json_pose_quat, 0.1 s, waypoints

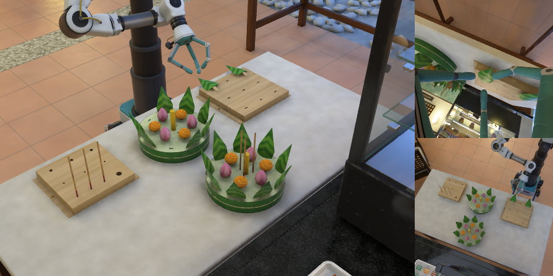R 514 -117 50, 74 -17 -65, 21 98 -2, 40, tips 0 -26 167, 23 13 168, -23 13 167. Base. Camera 1763 -1174 1056, -59 52 -62, 66 75 -1
{"arm": {"position": [0.514, -0.117, 0.050], "rotation": [0.414, 0.093, 0.904, -0.053], "gripper": 0.040, "thumb": [0.000, -0.026, 0.167], "index": [0.023, 0.013, 0.168], "middle": [-0.023, 0.013, 0.167]}, "base": [0.000, 0.000, 0.000]}

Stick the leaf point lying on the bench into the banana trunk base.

{"arm": {"position": [0.500, -0.114, 0.040], "rotation": [0.445, 0.177, 0.877, 0.037], "thumb": [0.000, -0.027, 0.167], "index": [0.023, 0.013, 0.167]}, "base": [-0.001, 0.000, 0.000]}
